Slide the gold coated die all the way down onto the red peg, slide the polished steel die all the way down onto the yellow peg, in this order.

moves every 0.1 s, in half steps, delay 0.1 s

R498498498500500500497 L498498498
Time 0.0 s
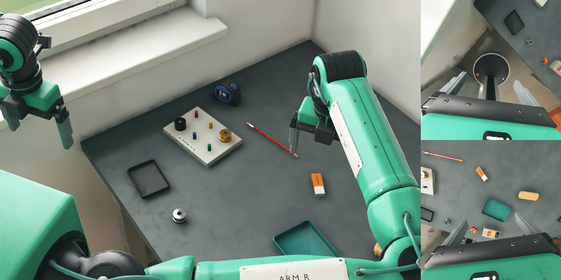C546 R547714442500600499592500460110e560671351 L413696443500600499592500460110e333594451

R491502507502498500500
R482506520502496500493
R469516539504492498500 L496500500
R457526558506488497491
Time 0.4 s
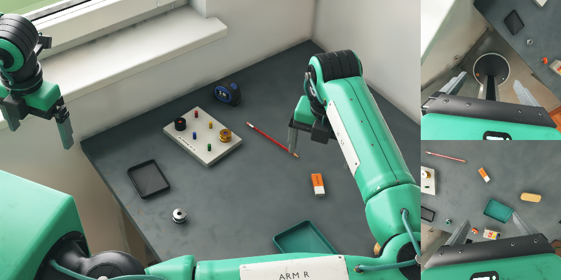C546 R544716446500600501593500463100e560671355 L413696442499600499592500460110e333594451

R446532571508486499500
R441534580510486499492
R441536580510484497500
R441536580510484497492e483506578
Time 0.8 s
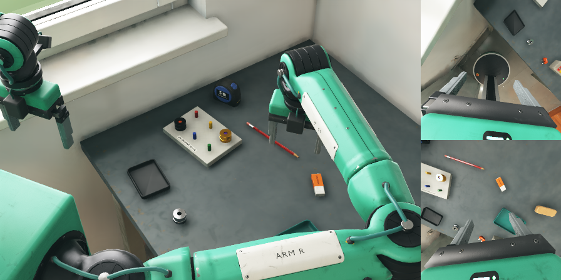C546 R532724463501600507596501473083e558674370 L413696443499600499592500460110e333594451

R441536580510484499500
R441534580510484499492
R439534578510484497500
R439534580510484497493
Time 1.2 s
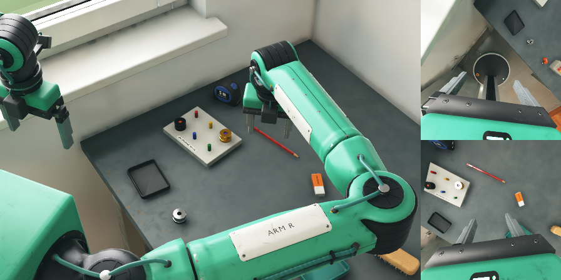C546 R520732480501599513599501485067e553676386 L413696443499600499592500460110e333594451

R441536580510486499500
R441538580510486499491
R443542577510486497500
R444548573510484497496
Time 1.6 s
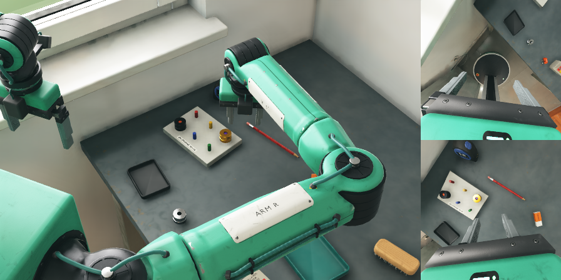C546 R508741497500598519600501496051e545681402 L413696443499600499592500460110e333594451

R453556562508486497500
R464564547508490499500e466528545
R478554528506494499500e476528528
R489536511e487522513
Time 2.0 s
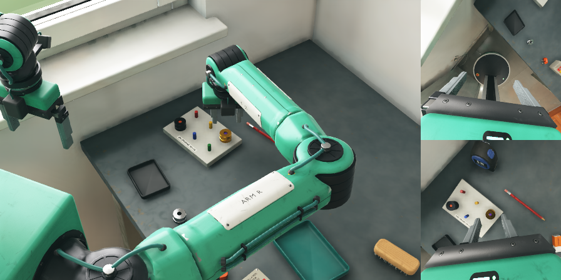C546 R500754508499597523600500504047e538687411 L413696443500600499592500460110e333594451

R496520502
R500510498
hold
R500498498
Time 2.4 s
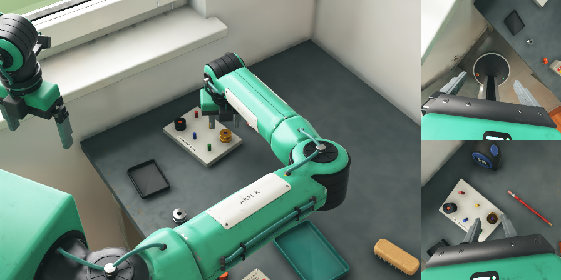C546 R500757509499597524600500504047e538689411 L413696443500600499592500460110e333594451

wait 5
R498496498
R498496496
hold
hold
R498500500
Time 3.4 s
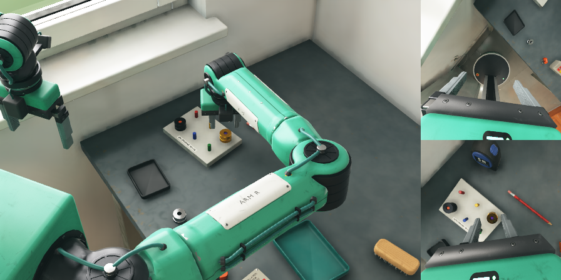C546 R500756508499597524600500504047e538688411 L413696443500600499592500460110e333594451

R500512500
R500528498
R502536498
R502536498
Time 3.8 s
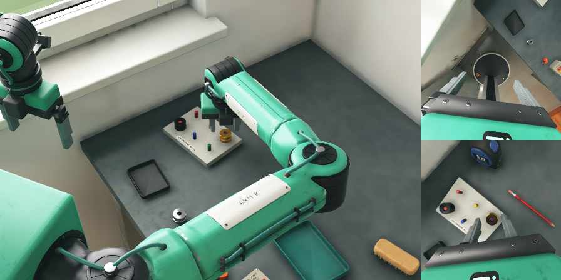C546 R500762509499597524600500504047e537691411 L413696443500600499592500460110e333594451

R500532498
R498524498
R498514498
hold
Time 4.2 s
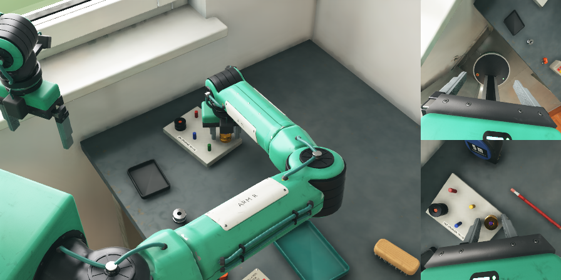C546 R500767509499597524600500504047e537694412 L413696443500600499592500460110e333594451

R500498498
R500498498500500500460
R500498498500500500460
R498498498500500500460
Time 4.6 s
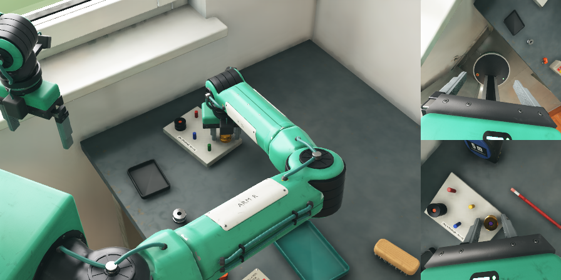C546 R500767508499597524600500504030e537694412 L413696443500600499592500460110e333594451

R498496498500500500470
hold
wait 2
R500484498
R500468498
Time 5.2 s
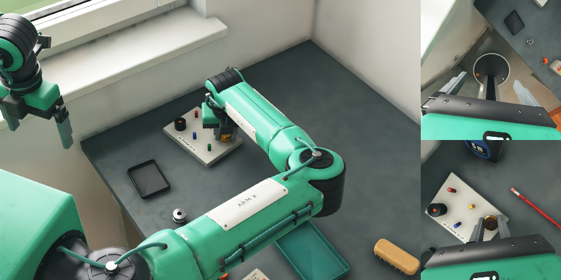C546 R500767508499597524600500504030e537693412 L413696443500600499592500460110e333594451

R498456500
R492454503
R478456522
R460462542
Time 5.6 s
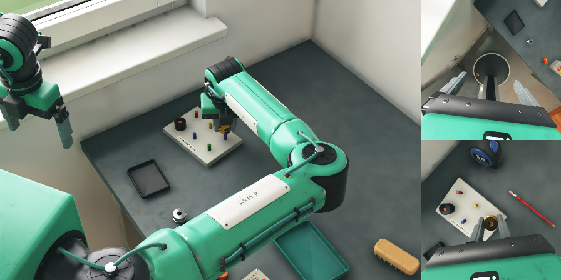C546 R498758510499597524600500504030e536689413 L413696443500600499592500460110e333594451

R443476557
R435490564
R437502562
R446508553
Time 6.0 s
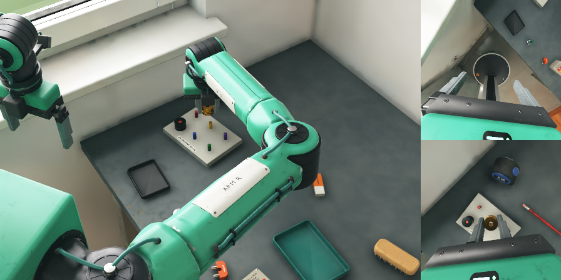C546 R486755524499597523600500504030e523689426 L413696443500600499592500460110e333594451

R467512533
R485512513
R496508502
R498504498
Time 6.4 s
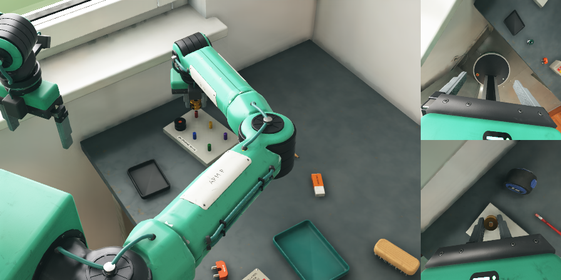C546 R482758529499597524600500504030e518691430 L413696443500600499592500460110e333594451

R498500498
hold
hold
hold
R500508498
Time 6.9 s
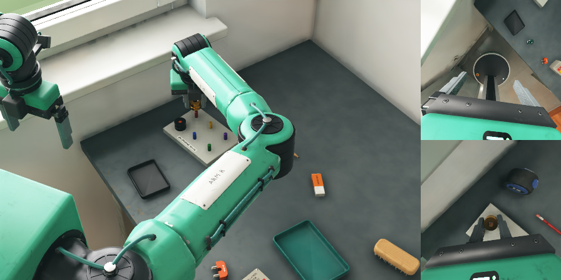C546 R481758529499597524600500504030e517691430 L413696443500600499592500460110e333594451

R500518498
R500520498
R500514498
R500516498
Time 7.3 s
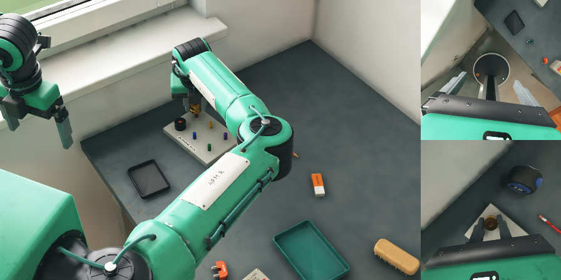C546 R481762529499597524600500504030e517693430 L413696443500600499592500460110e333594451

R500520498
R500522498
R500518498
R500510498
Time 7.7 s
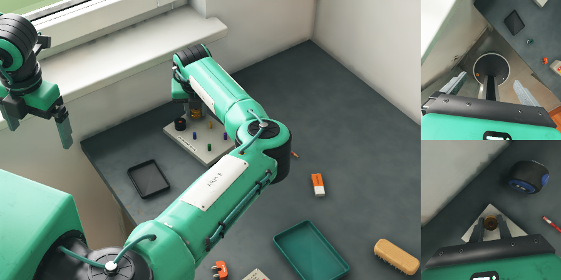C546 R482767529499597524600500504030e516696430 L413696443500600499592500460110e333594451

hold
hold
hold
R498500498500500500517
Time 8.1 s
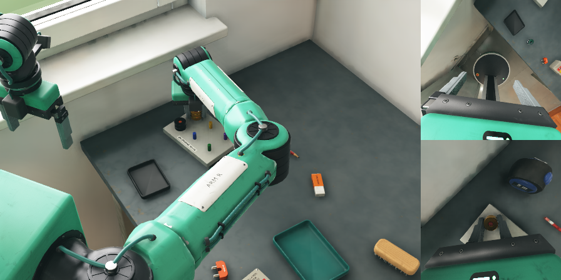C546 R481767529499597524600500504030e516696430 L413696443500600499592500460110e333594451

hold
hold
hold
R498490496
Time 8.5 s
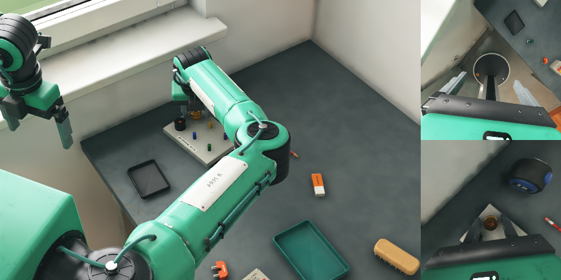C546 R482767529499597524600500504046e516696431 L413696443500600499592500460110e333594451

R498472496
R499450486498502500500
R497438464494506501500 L500498496
R494446434492508501500
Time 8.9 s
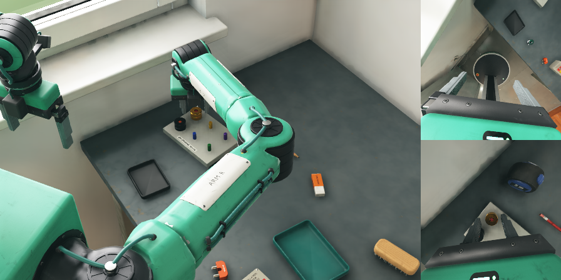C546 R481759526499598522600500502047e519691429 L413696443500600499592500460110e333594451

R492470406492508501500
R490490388490510501500
R488498383490510501500
R485500381488510501500
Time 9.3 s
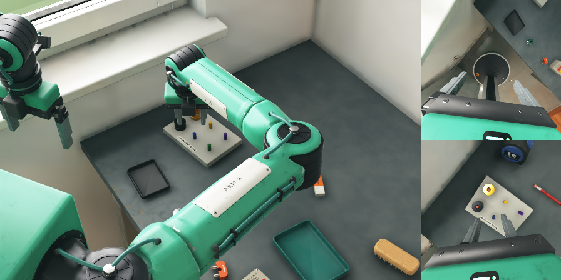C546 R479755504500599517600500495047e531688419 L413696443500600499592500460110e333594451

R486502383488508501500
R488502383488508501500e540492454
R487500381488510501500
R487500381488510501500
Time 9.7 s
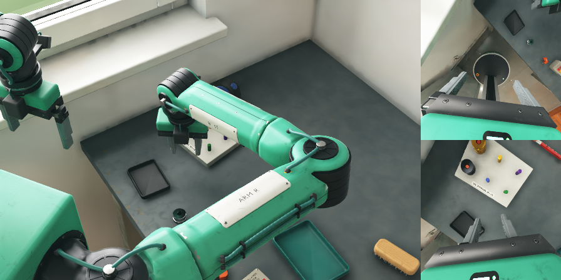C546 R476755479501600509599500489047e540686409 L413696443500600499592500460110e333595451

R485500381490510501500
R486504387490510501500
R489512397488510503500
R491522418
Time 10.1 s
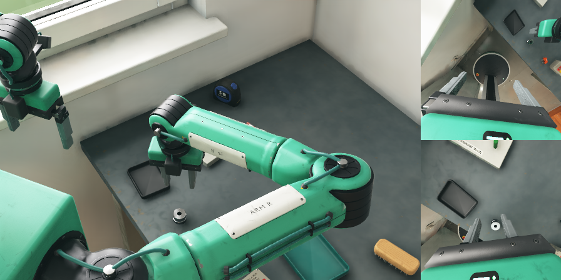C546 R474756456500600502598500481047e546687399 L413696443500600499592500460110e333595451

R494526452494502501500
R496520480
R497512494
hold
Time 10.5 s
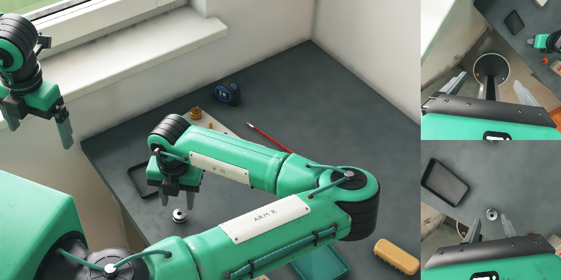C546 R473761450500600500598500480047e547690397 L413696443500600499592500460110e333595451

hold
hold
hold
R502516498
R502532498
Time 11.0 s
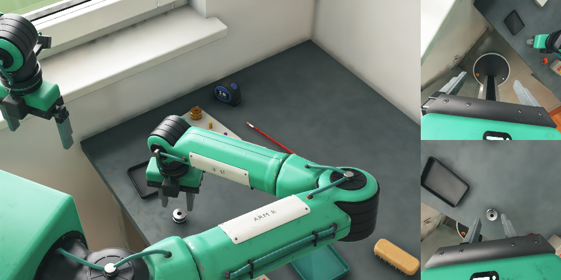C546 R473762450500600500598500480047e547690397 L413696443500600499592500460110e333595451

R502540496
R500538498
R500532498e496512502
R500526498e494510505
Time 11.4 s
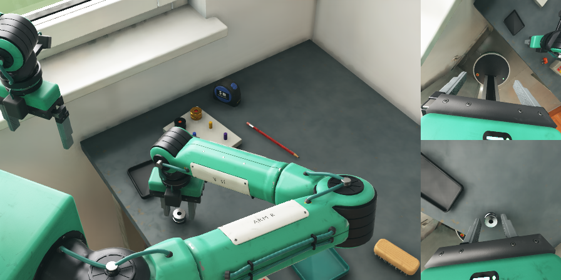C546 R474770449500600500598500480047e547694397 L413696443500600499592500460110e333594451

R498514498e498506502
hold
R498498500500500500460
R500498500500500500460
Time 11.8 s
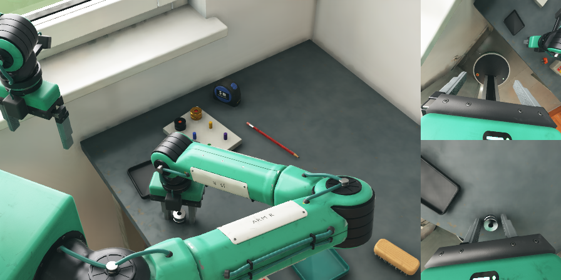C546 R474772449500600500598500480047e547695397 L413696443500600499592500460110e333595451

R500498498502500500460
R498498498502500500470
hold
hold
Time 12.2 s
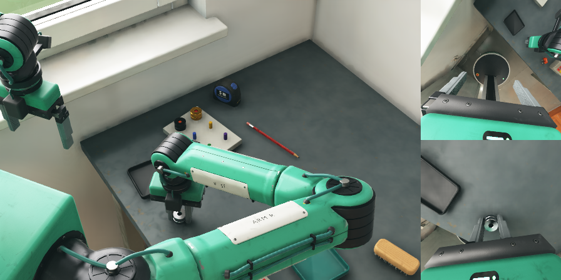C546 R474772449500600500598500480030e547695397 L413696443500600499592500460110e333595451

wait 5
R498500500
hold
hold
hold
R500482500
R500460500
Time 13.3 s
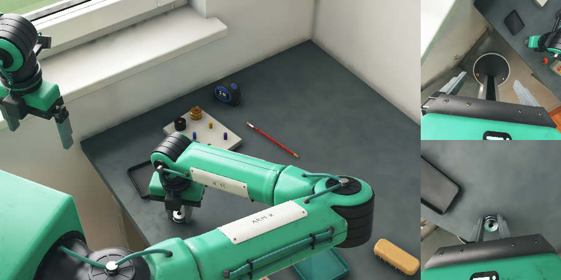C546 R474771450500600500598500480030e547694397 L413696443500600499592500460110e333595451

R500434504
R501422514
R510434547
R519460581
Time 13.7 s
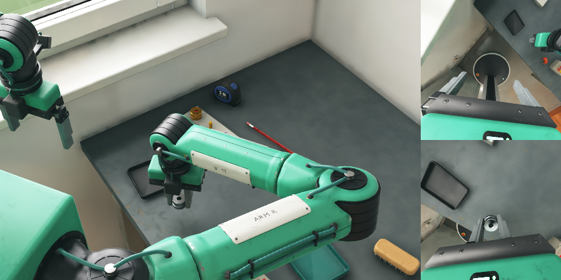C546 R475758454500600501598500480030e547688398 L413696442500600499592500460110e333595451

R523480600
R523494604
R523498602e464496551
R525498602
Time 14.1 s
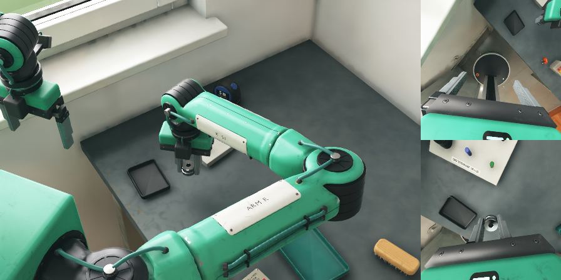C546 R480756476500600499598500480030e541686408 L413696443500600499592500460110e333594451

R525496604
R525498604
R525500604
R525500602
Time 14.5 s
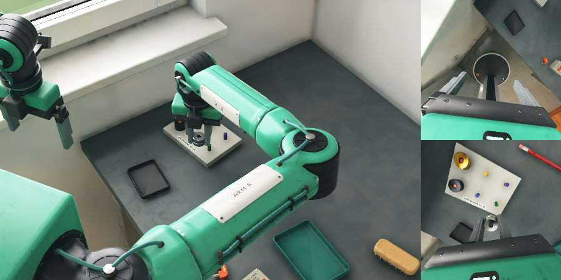C546 R486756499499600500598501480030e531687419 L413696443500600499592500460110e333594451

R523502598
R520506585
R515512555
R508516527
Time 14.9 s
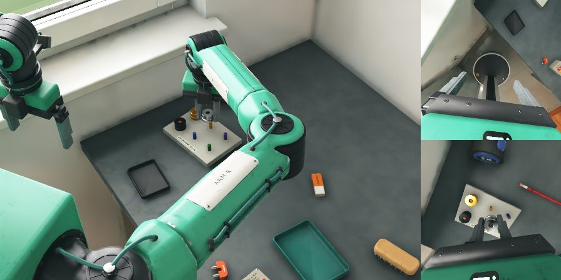C546 R490757517499600500598501480030e520689429 L413696443500600499592500460110e333594451

R503512510500500498500
R500504502
hold
hold
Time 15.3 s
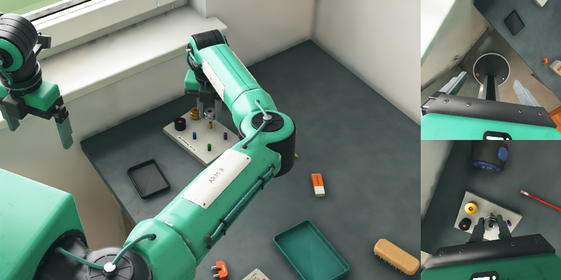C546 R491759518500600500598500480030e517690430 L413696443500600499592500460110e333594451

R500498498
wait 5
R500498496
hold
hold
hold
R500506496
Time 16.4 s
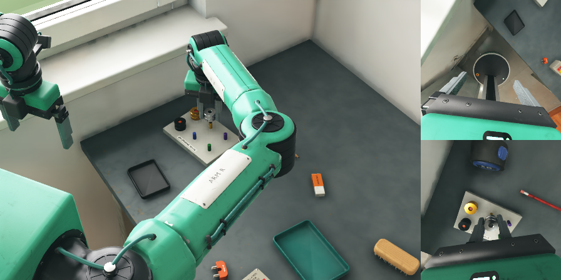C546 R491759518500600500598500480030e518690430 L413696443500600499592500460110e333594451

R500514496
R502518496
R500516498
R500518498
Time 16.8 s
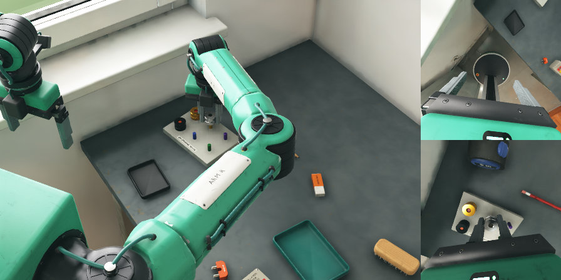C546 R491763518500600500598500480030e517692430 L413696443500600499592500460110e333594451

R500520498
R500520498
R500516498
R500510496
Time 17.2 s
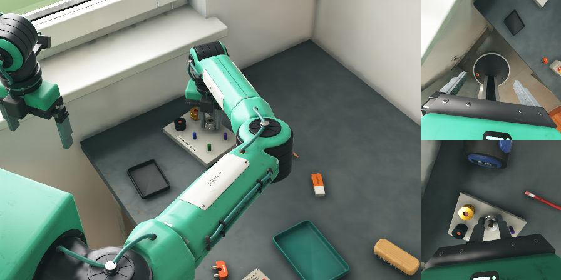C546 R491768518500600500598500480030e516694430 L413696443500600499592500460110e333594451

hold
hold
hold
R498500496500500500517
hold
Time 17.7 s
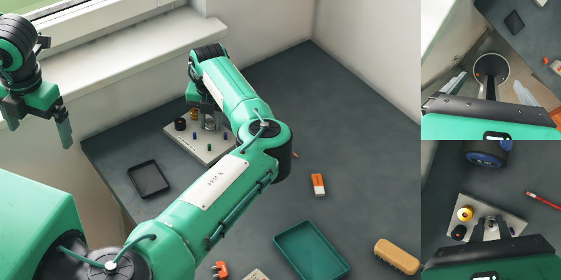C546 R491768518500600500598500480037e517694430 L413696443500600499592500460110e333594451

R500500498
hold
R500494498
R500480498
R502462496502500500507
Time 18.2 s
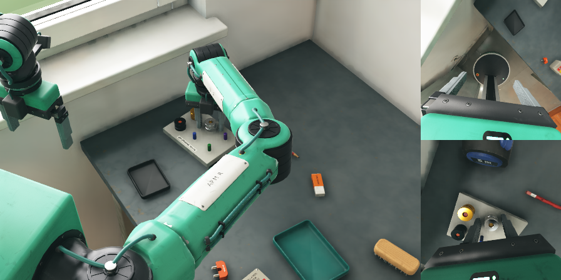C546 R491767518500600500598500480047e517694430 L413696443500600499592500460110e333594451

R503446490
R504434478500500500512
R509426465
R513426461500500500511
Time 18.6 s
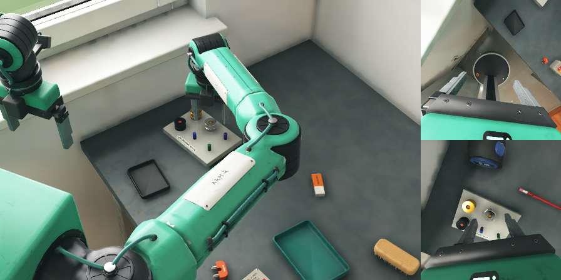C546 R492756515500600500598500480066e523687426 L413696443500600499592500460110e333594451

R513434461
R507448467500500500503
R504466478
R503480488
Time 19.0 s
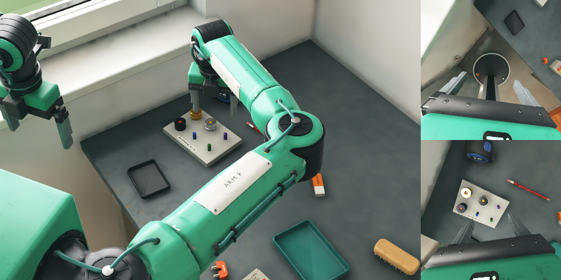C546 R494744508500600501598500480080e530681421 L413696443500600499592500460110e333594451

hold
R500496498
hold
hold
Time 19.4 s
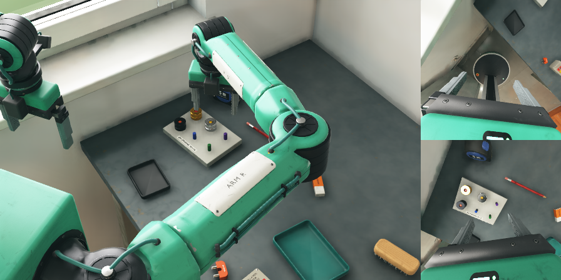C546 R495742507500600500598500480080e530681421 L413696443500600499592500460110e333594451

R498498498
hold
hold
hold
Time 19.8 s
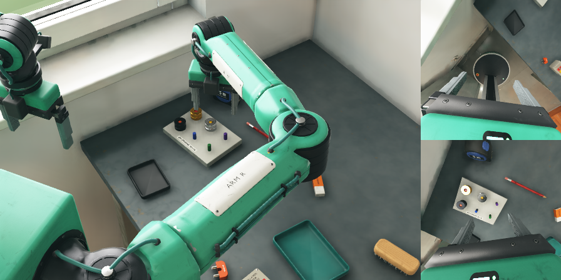C546 R494742507500600500598500480080e530681421 L413696443500600499592500460110e333594451

hold
hold
hold
hold
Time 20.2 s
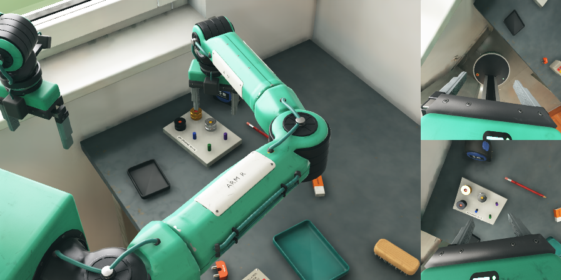C546 R494742507500600500598500480080e530681421 L413696443500600499592500460110e333594451

done
